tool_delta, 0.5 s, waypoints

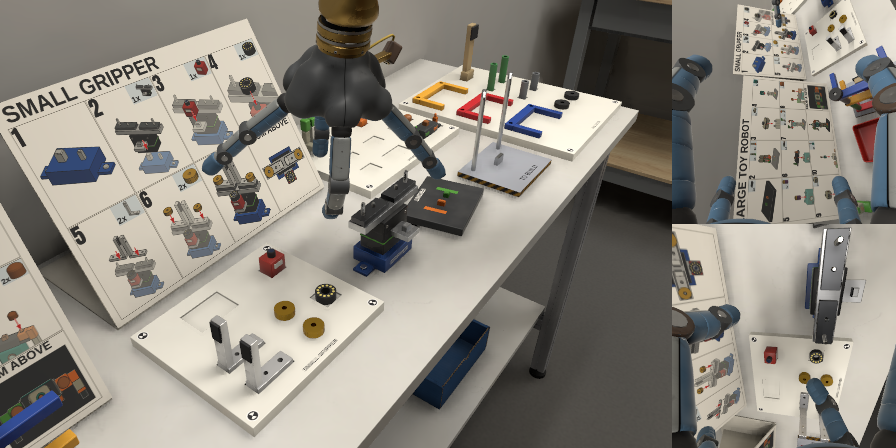R -18 392 652, -12 99 8, 12 10 -99, 112, tips 0 -77 179, 146 0 157, 0 54 179, -146 0 157. L -342 201 161, 9 50 86, 96 19 -21, 195, tips 0 110 179, 110 0 179, 0 -110 179, -110 0 179. Camera 1387, -1 58 81, 100 1 0

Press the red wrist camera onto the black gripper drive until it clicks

R444514522489506436456t500523500i500500500m500476500r500500500 L500500500500500500500
